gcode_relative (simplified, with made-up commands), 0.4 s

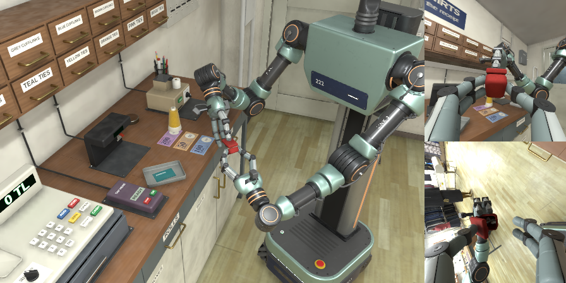R 519 -128 989, 25 73 -64, -21 -60 -77, 60, tips 0 -39 146, 12 38 147, -12 38 147. L 533 -74 974, -18 -90 40, -98 21 3, 29, tips 0 24 146, 12 -22 146, -12 -22 146. Camera 1136 605 1688, -49 -64 -59, -79 61 -1

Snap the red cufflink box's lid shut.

T1 G91 G1 X1.6 Y-1.8 Z-16.4 A-3.7 B-3.0 C0.5 S60.6
T2 G91 G1 X0.7 Y0.5 Z-0.4 A1.0 B-0.3 C-0.1 S14.5
